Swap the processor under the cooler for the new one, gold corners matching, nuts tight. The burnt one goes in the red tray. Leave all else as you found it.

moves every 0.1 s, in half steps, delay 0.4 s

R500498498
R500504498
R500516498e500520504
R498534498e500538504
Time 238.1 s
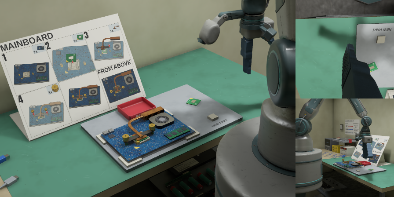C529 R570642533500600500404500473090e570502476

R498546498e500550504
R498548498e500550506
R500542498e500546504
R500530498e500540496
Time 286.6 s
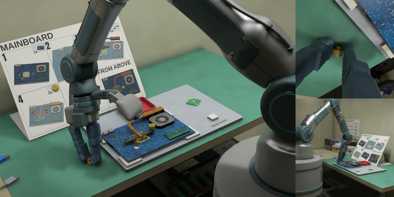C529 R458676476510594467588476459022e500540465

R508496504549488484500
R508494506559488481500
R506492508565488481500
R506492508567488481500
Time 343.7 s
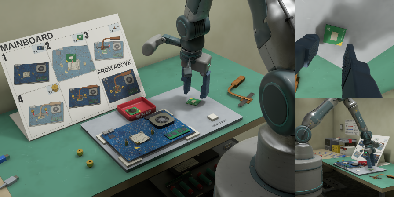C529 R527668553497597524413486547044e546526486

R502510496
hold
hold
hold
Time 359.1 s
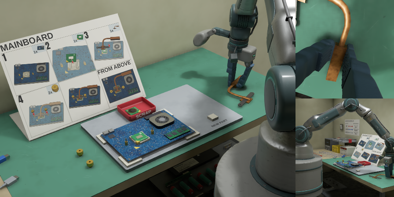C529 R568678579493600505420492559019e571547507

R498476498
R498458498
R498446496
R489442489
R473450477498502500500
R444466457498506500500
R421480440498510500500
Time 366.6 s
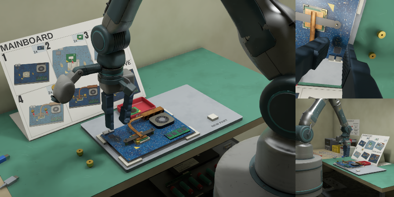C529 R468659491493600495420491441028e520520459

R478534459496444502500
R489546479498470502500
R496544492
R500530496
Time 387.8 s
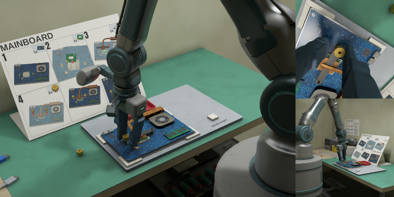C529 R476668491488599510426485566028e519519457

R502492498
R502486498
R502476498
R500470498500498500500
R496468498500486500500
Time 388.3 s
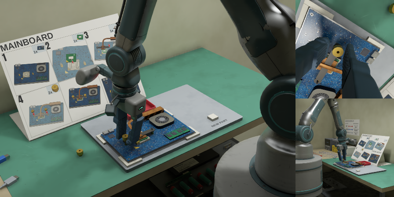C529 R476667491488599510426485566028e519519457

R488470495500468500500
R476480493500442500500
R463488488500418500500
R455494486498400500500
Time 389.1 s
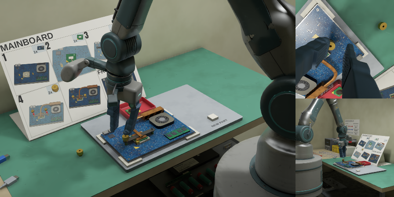C529 R472660490486599507410485541028e522516454

R453496488500386500503
R455498488502388500500
R457500488502390500500
R463508488502404500500
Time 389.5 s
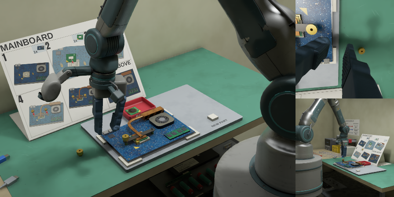C529 R462660488487599496407486466028e517521457

R470520493500424500500
R482536495500452500500
R492544498500476500500
R500540498
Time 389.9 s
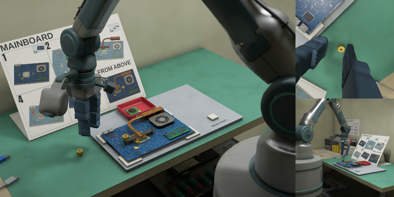C529 R451660485496599488469487406031e509527457

R502526498
R502512498
hold
hold
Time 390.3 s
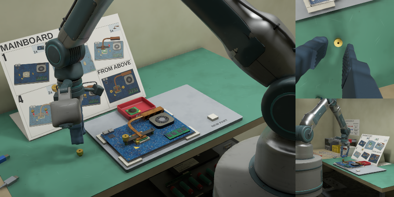C529 R446667484501599487507487401031e502534459

hold
R504506498
R504514498502498500497
R502524496
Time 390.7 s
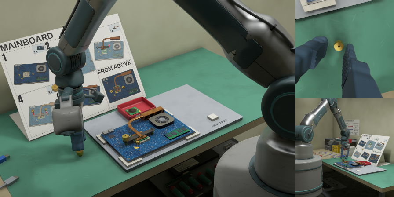C529 R446671484501599487508487401031e501536459

R502526498500500500500
R502520500
R502510502
R502502500
hold
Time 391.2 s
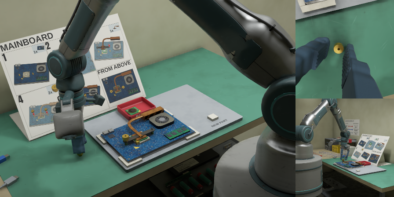C529 R446673484501599488508488401028e499538460

hold
R502496498500500500473
hold
hold
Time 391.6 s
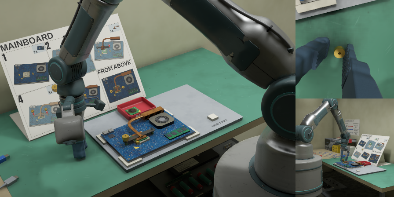C529 R446677484502599487508487401028e498540461

R502498500
hold
hold
R502496498
R502492498
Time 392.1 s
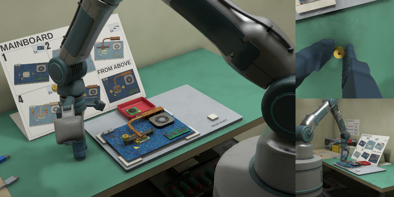C529 R446677484502599487508487401017e498540461

R502486498
R502482498
R502482498
R502488498
hold
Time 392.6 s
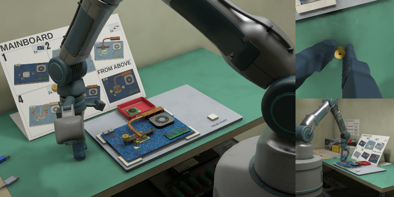C529 R446677484502599487508487401016e498540461

hold
R502490500
R502480500
R502462498
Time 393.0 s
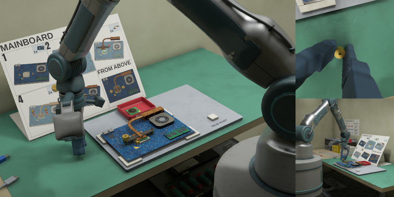C529 R446674484502599488508487401016e499538460

R504450498
R508446500500494500500
R516450503500484500500
R534460510500460500500
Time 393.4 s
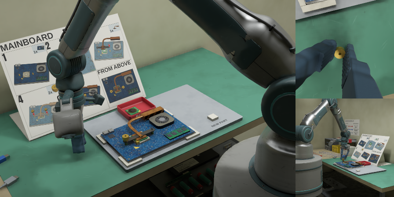C529 R446672484502599488508487401016e500537460

R551472517500436500500
R571486524500414500500
R581496526500398498500
R587498530502392498500
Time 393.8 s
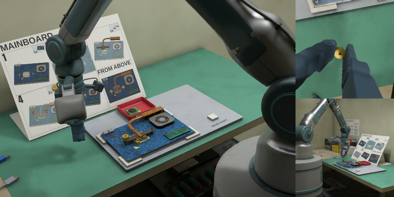C529 R448662485502599488516488402016e504531458

R587498530502390496500
R587498530502390496500
R587498530502390498500
R587500532504390498500
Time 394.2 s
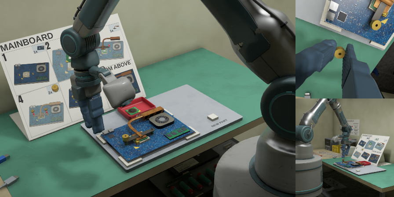C529 R460660489507599490564487424016e510527459

R585498532504390498500
R581498530504396498500
R573498528502406498500
R555498521502428498500
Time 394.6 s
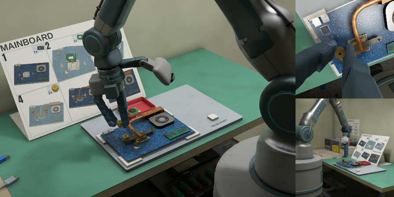C529 R477660495513599498599487492016e517522459

R537498514502452500500
R520498505502476500500
hold
hold
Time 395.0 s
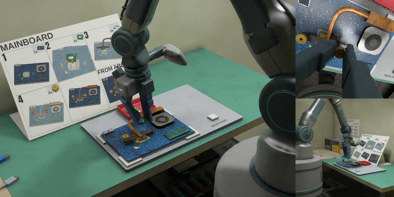C529 R495660502510599509574486566016e525517460

hold
R502502498
R502506498
R502514498502500500500
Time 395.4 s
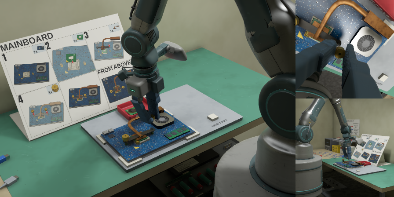C529 R498660503509599511562486577016e528516460

R502516498
R502516498
R502510498
hold
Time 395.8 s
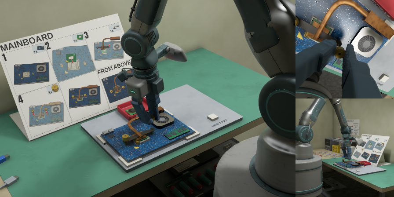C529 R498661503509599511563486577016e528516460

hold
hold
R502500500
R502502500
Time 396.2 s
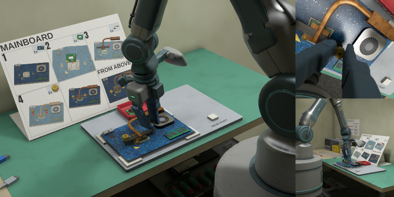C529 R498665503509599512563485577016e526518462

R502504498
R502506498
R502506498
R502506500
R502504500
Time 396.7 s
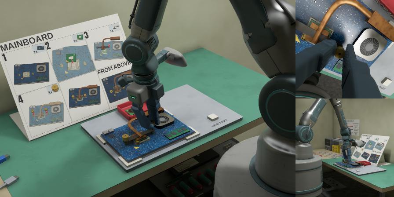C529 R498665503509599512563485577016e526518462

hold
R502498500
hold
hold
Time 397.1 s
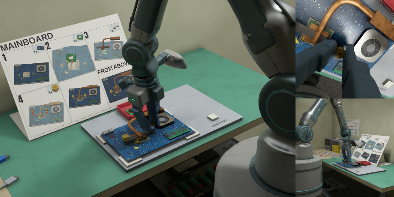C529 R498667503509599512563485577016e525519463

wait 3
R504498496500548500500
R508498492500598500500
R508498490500624500500
R507498488500626500500
R503498488500626500500
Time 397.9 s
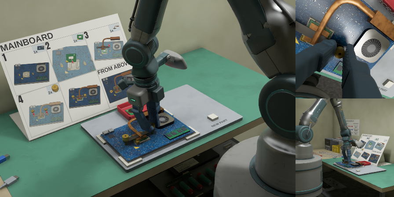C529 R498667503509599512564485575016e525519463

R501498488500626500500
R499498488500626500500
R497498490498616502500
R498498494498574502500
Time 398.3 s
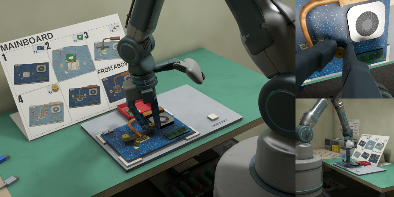C529 R499667501515599501599485500016e524521465

R500498498500530500500
hold
hold
R502498498500498500510
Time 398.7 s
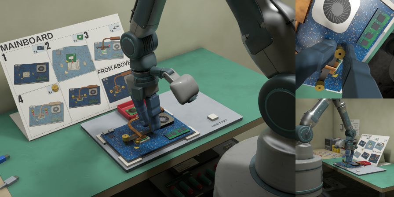C529 R499667499511599489566485426016e525522468

R502498498500500500506
hold
hold
R498498498
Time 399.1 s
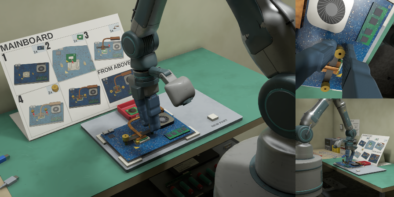C529 R498667499510599489561485423016e525522468

R486498491
R477496485498500502500
R485496481
R503496484
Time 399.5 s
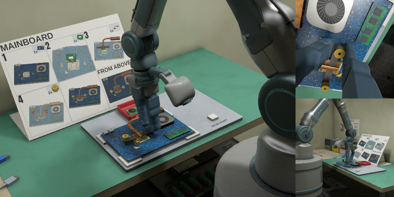C529 R498667499510599489561485422022e525522468

R520498495
R529498511
R535498520
R533498522
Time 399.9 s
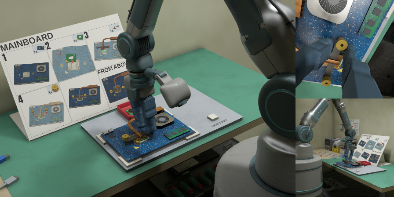C529 R496667496510599488561484423022e524522467

R517498519
R499498516
R482498501
R475498487
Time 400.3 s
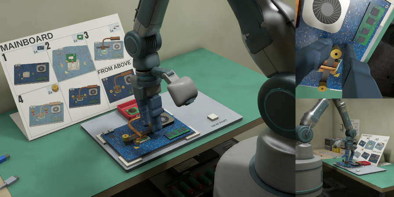C529 R500667499509599488562485423023e526521468

R467498480502500500500
R469498478
R485498479
R505498484
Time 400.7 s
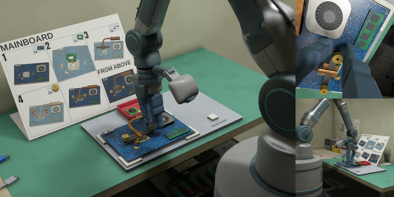C529 R501667500510599487561484423022e526522470

R522498497
R529496511
R533498520
R533498520
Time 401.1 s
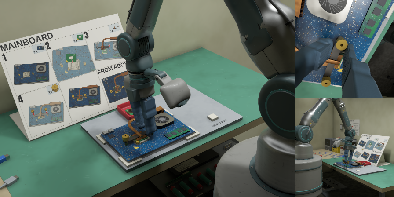C529 R496667496511599488561484423022e523522467

R517498519
R499498516
R482498501
R475498485
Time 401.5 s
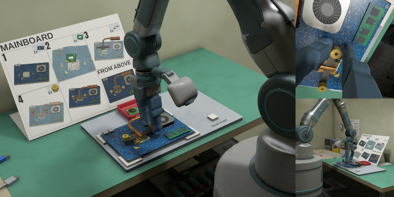C529 R500667499510599488562485423023e526522468

R467498480
R469498478
R485498479
R503498484
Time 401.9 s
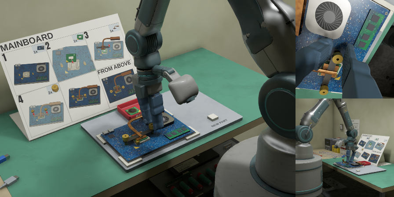C529 R500667500510599487561484423022e526522470

R522498497
R529496511
R535498520
R533498520
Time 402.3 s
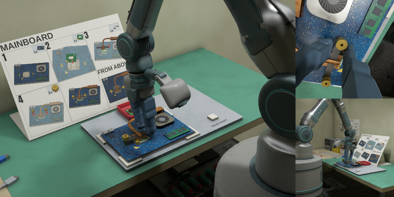C529 R496667496510599488561484423022e523522467

R517498519
R499498516
R482498501
R475498485
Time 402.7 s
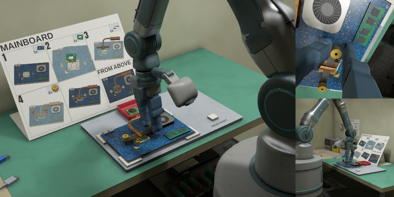C529 R500667499510599488562485423023e526522468

R467498480
R469498478
R485498479
R503498484
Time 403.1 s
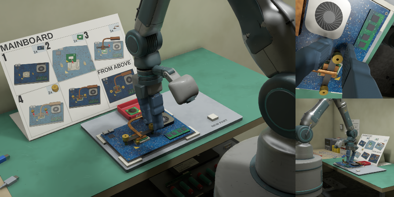C529 R501667500510599487561484423022e526522470

R522498497
R529496511
R535498520
R533498520
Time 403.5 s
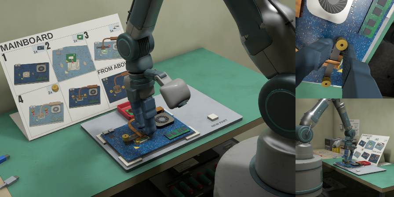C529 R496667496511599488561484423022e523523467

R517498519
R497498516
R482498501
R475498487
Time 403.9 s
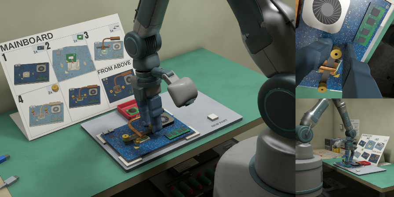C529 R500667499510599488562485423023e526522469

R467498480
R469498478
R485498479
R503498484
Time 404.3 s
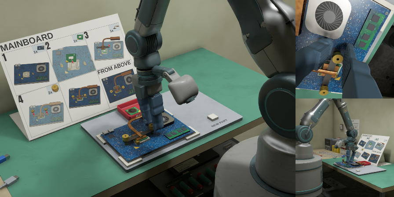C529 R500667500510599487561484423022e526523470

R520498497
R529496511
R535498520
R533498520
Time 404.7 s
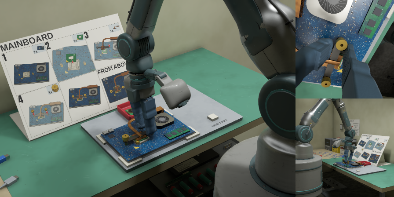C529 R496667496510599488561484423022e523523468

R517498519
R501498516
R493498512
hold
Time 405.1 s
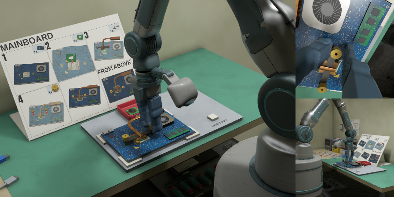C529 R500667499510599488562485423023e526522469

hold
R486498495
R475498485
R465498478
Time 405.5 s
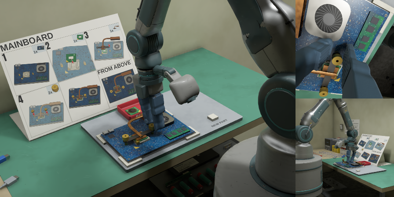C529 R501667501510599487562484423022e527523470

R469498478
R485496479
R503496484
R520496495
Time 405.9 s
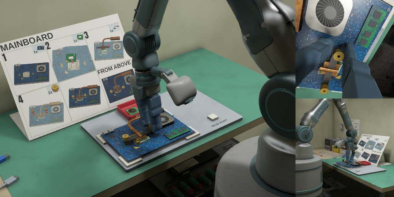C529 R499668499510599487561484423022e525523470

R529498511
R535498520
R533498522
R517500519
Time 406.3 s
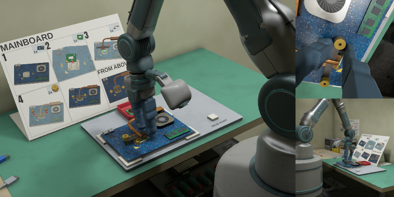C529 R496667495510599488561484423023e524522467

R499502514
R482500501
R477498487
R481498487
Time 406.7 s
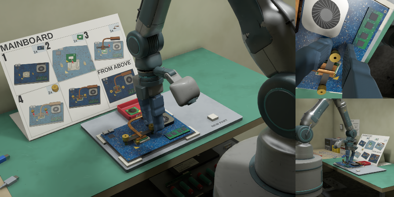C529 R501667499510599488562485423023e527522469

R492498492502500502478
hold
R502498498500500500500
hold
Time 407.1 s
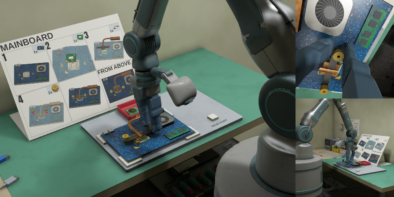C529 R499668499511599487561484423022e525523470

R502498498500508500500
R498498496500550500500
R494496496500594500500
R490496496500620500500
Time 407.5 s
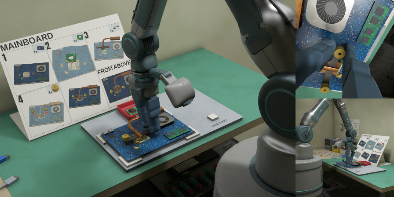C529 R498668499510599488562484423017e525523469

R490496498500626502500
R490496502500626502500
R492498504498626502500
R494498506498626502500
